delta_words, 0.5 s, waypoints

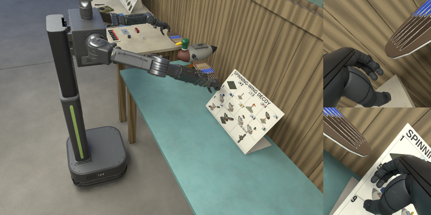R 397 942 1224, 30 94 14, 88 -33 35, 30, tips 12 18 104, 20 60 105, 6 60 106, -9 34 55, -18 33 49. L 108 934 1936, 31 94 12, -87 33 -37, 30, tips 12 -18 105, 20 -61 106, 5 -60 106, -8 -34 55, -18 -33 50. Base. Camera 1888, 5 67 74, 100 -8 0

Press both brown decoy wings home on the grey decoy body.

R right 7 down 11 away 15 ccw 1 tipright 1t500500500i500500500m500500500r500500500l500500499 L right 1 down 22 near 4 tipaway 0 open 1t500500500r500500500l499500500 B500500500
